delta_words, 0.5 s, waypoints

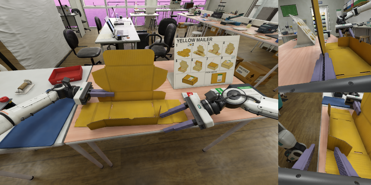R 113 404 227, -83 56 -5, -5 0 100, 60. L -143 376 380, 99 9 4, 5 -3 -100, 2. Base. Head 0 44. Camera 1240, 0 70 72, 100 0 0

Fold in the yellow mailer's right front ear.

R left 70 away 8 tipaway 0 close 40 L right 1 down 2 near 1 tipaway 0 close 2 B500500500
